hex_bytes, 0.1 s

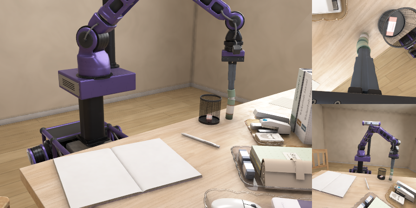R 296 309 1137, 5 100 -1, -98 5 19, 0. Camera 1193, 1 32 95, 100 -2 0

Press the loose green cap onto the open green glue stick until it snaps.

80180980687B7F8801FFC
